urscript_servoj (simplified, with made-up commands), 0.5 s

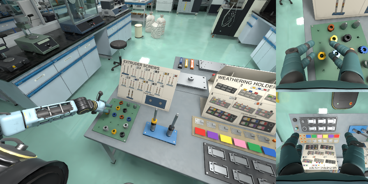R joints 17 112 2 107 -63 101 107, 359 -426 432, 0 0 -100, 0 100 0, 112, tips 19 -66 131, 19 66 131, -19 66 131, -19 -66 131. L joints 9 73 -41 103 40 -28 126, 500 377 70, 63 -10 -77, -15 -99 0, 36, tips 19 26 131, 19 -26 131, -19 -26 131, -19 27 131. Torso joints 773. Base. Head 19 46. Camera 129 26 687, 66 22 -72, 32 -95 0
right: servoj([0.2889, 1.9625, 0.0338, 1.8744, -1.1014, 1.7631, 1.8685])
right: rq_move(0)
right: set_thumb([0.019, -0.066, 0.131])
right: set_index([0.019, 0.066, 0.131])
right: set_middle([-0.019, 0.066, 0.131])
right: set_ring([-0.019, -0.066, 0.131])
left: servoj([0.1571, 1.2815, -0.7226, 1.7943, 0.6974, -0.4850, 2.1936])
left: rq_move(172)
left: set_thumb([0.019, 0.026, 0.131])
left: set_index([0.019, -0.026, 0.131])
left: set_middle([-0.019, -0.026, 0.131])
left: set_ring([-0.019, 0.027, 0.131])
set_torso([0.773])
set_base([0.000, 0.000, 0.0000])
set_head([0.3287, 0.8005])

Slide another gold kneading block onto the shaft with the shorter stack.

left: servoj([0.1427, 1.1871, -0.7408, 1.6914, 0.6438, -0.4402, 2.1666])
left: rq_move(171)
left: set_thumb([0.019, 0.027, 0.131])
left: set_index([0.019, -0.027, 0.131])
left: set_middle([-0.019, -0.027, 0.131])
left: set_ring([-0.019, 0.027, 0.132])
set_base([0.000, 0.000, 0.0004])
